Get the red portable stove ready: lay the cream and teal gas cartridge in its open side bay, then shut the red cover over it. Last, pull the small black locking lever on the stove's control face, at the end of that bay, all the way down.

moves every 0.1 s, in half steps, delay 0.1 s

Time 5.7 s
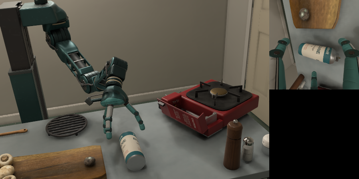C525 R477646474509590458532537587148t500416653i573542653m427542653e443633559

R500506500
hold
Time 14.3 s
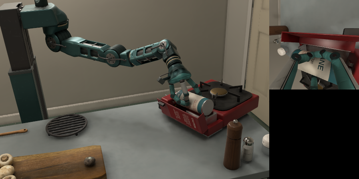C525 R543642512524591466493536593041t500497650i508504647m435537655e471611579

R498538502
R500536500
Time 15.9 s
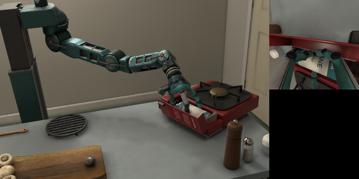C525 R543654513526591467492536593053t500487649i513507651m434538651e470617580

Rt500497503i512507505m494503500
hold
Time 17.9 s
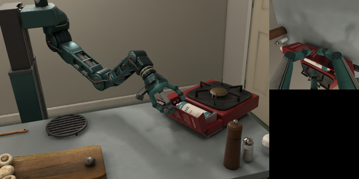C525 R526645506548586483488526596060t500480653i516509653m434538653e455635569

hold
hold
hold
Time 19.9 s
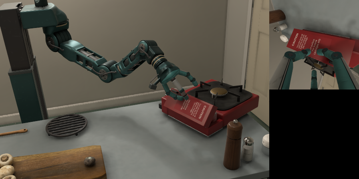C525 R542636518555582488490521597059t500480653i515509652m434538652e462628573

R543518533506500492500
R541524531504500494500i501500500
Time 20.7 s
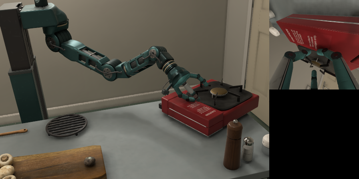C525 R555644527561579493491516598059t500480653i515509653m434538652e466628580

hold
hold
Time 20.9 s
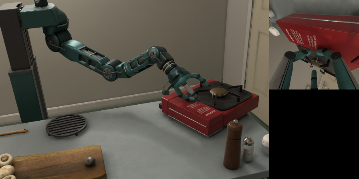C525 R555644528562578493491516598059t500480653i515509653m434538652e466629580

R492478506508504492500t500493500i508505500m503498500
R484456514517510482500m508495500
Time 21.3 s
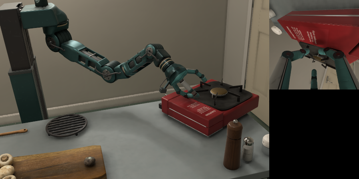C525 R553638530569572496498508600064t500474653i521512653m439535652e465630579

R443472530562534438500m511494500
R443484532564534438500m511494500
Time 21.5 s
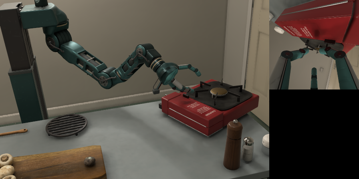C525 R548633533583556500508487599060t500474653i523513653m446531652e460638579

R441494534566534440500m511494500
R441494538568534442500m511494500
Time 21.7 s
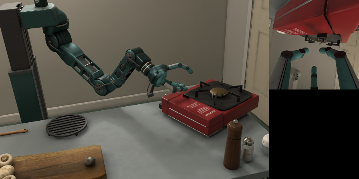C525 R542632536593536500515463591056t500473653i523513653m452528652e454648580

R443498538571534446500m511494500
R445500540573534448500m510494500
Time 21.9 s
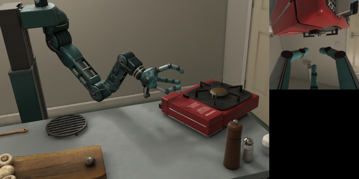C525 R535630541599513492515433573050t500473653i523513653m460523652e445660585

R445502542575534450500m510494500
R445504546575534452500m510494500
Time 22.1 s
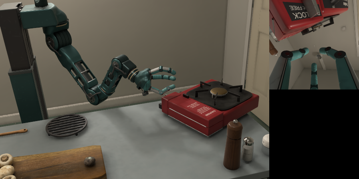C525 R530630544599501484510418557046t500473653i523513653m464521652e442663587

R447508545577534454500m510494500
R449514543579534456500t500503499i497498499m501499500
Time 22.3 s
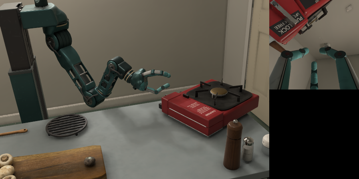C525 R523631549594489467497403525040t500473653i523513653m472516652e434671596

R453526537579534460500t500508497i490494496m507496497
R459536533581534462500t500499500i501500500m503498500
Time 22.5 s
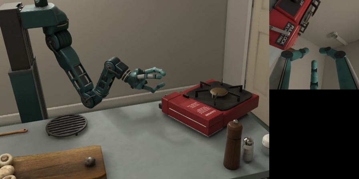C525 R519632552589487455487401504038t500475652i522513652m473516652e432673598

R467548527581532464500t500501499i498499499m504497499
R475558519583532468500t500496502i505503502m501499502
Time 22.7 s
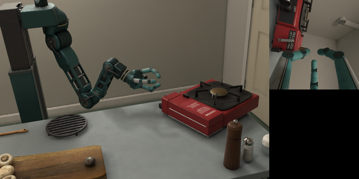C525 R514638556579492439470409473033t500476652i520511651m476514651e426677605

R484564508585532472500t500498501
R494566498583530476500
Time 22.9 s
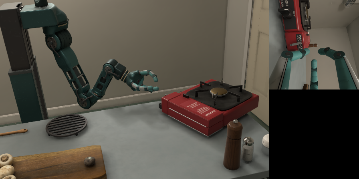C525 R512643557573501431459420456033t500475652i520512652m477513652e425678607

R504562490564522482500
R508556484542516489500
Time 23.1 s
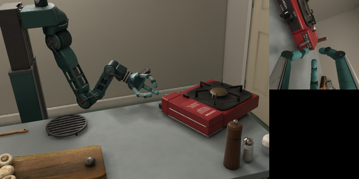C525 R512650556566515426448439440035t500474652i522513652m477513653e424679608

R510540484524508493500
R508522488514504498500
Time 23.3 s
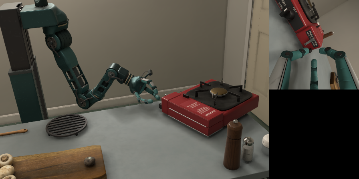C525 R513656555563523426443449436035t500474652i522513652m477513653e423679607

R504508492
hold
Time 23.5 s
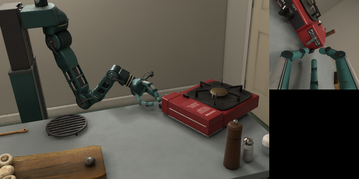C525 R514658553562525426442452435035t500474652i522513652m477513653e423679607

R500500500
hold
R502502500
R506508494496500496500
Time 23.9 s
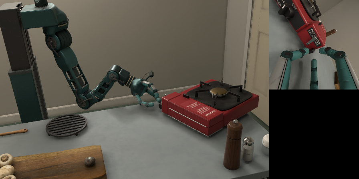C525 R514658553562525426442451435035t500474652i522513652m477513653e423679607

R512516486492500492500
R515518480492500492500
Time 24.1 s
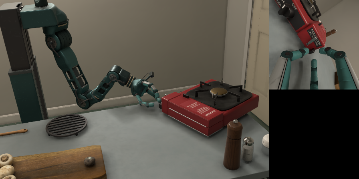C525 R514659552563523426441451435035t500474652i522513652m477513653e422679607

R517514480494500494500
R514508484
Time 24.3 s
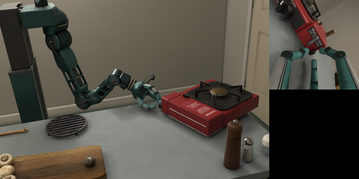C525 R516660551563520425440451437036t500474652i522513652m477513653e421680607

R510504488
R506500494
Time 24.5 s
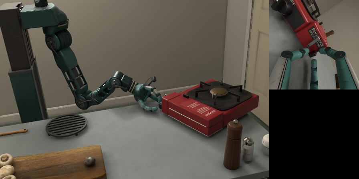C525 R517661549563518425439451437036t500474652i522513652m477513653e422679607

hold
hold
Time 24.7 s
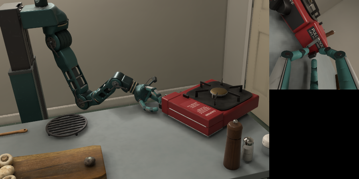C525 R518661548563518425439451437035t500474652i521512652m477513653e422679607

Rt500505500i497498501m505497500
hold
Rt500505500i497498501m505497500
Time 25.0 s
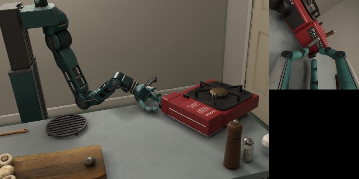C525 R518661548563518425439451437033t500475653i521512652m478513653e422679607

Rt500505500i496498500m505497499
Rt500505500i496497500m505497500
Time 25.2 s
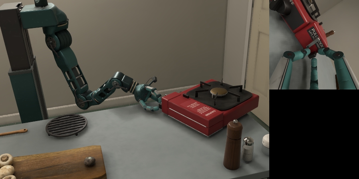C525 R518661548564518425439451437025t500479653i518510653m482510653e422679607

Rt500505500i496497500m505497500
Rt500505500i496498500m505497500
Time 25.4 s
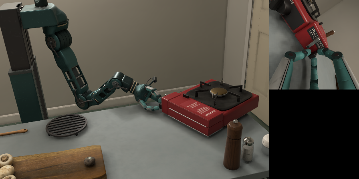C525 R518661548563518425439451437018t500483653i515509652m485509653e422679607

Rt500505500i496498500m505497500
Rt500500499i496497500m501499500
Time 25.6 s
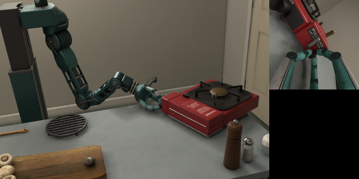C525 R518662548563518425440451437014t500485653i513508652m487508653e422679607

Rt500499499i496497500
Rt500507497i494497497m509495496
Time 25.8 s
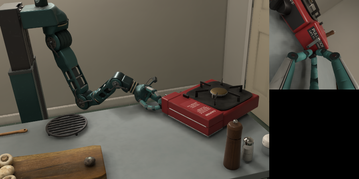C525 R518661548563518425439451437013t500484653i512507653m487508654e422679607

Rt500517492i484491489m520488487
Rt500522489i478487483m525485482
Ri479488484
Ri480488485m524486483
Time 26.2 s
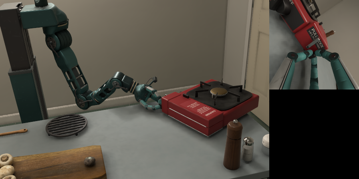C525 R518661548563518425439451437007t500487652i509505651m489506652e422679606

Rt500522488i478487483m527484480
Rt500524486i475485480m529482477
Rt500526484i472484477m532481474
hold
Ri507504500
hold
Ri507504499
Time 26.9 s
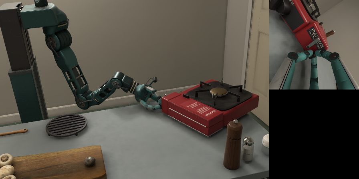C525 R518661548563518425439451437009t500487652i511507651m489506652e422679606

Ri507504499
Ri507504499
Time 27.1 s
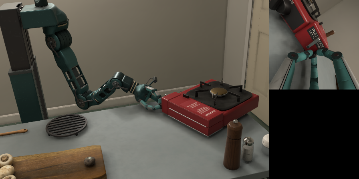C525 R518662548563518425439451437012t500487652i515509651m489506652e422679606

Ri509505500
Ri510506501
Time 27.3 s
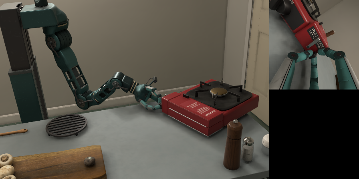C525 R518662548563518425439451437015t500487652i519511650m489506652e422679606

hold
hold
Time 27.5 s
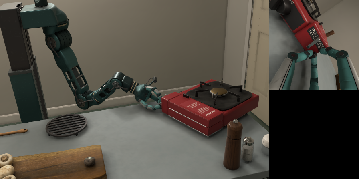C525 R518662548563518425439451437019t500487652i524514650m489506652e422679606

Ri512507501
Ri513508502
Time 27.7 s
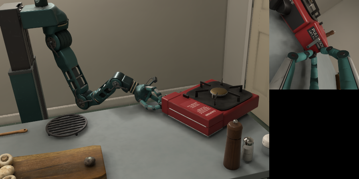C525 R518662548563518425439451437020t500487652i526515650m489506652e422679607

Ri514508502
Ri516509502
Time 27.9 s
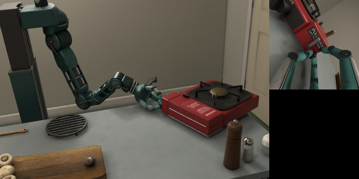C525 R518662548563518425439451437023t500487652i529517650m489506652e422679607

R500500500506500506500
R498498504516500514500
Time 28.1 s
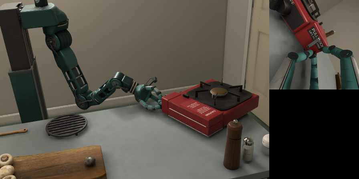C525 R518662548563518425439451437025t500487652i532518649m489506652e422679607

R496496506525500519500
R496496506527500523500
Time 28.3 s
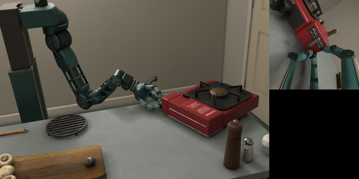C525 R517661549562529427443453433027t500487652i536521650m489506652e426677604

R498496506529500525500
R498496506529500525500
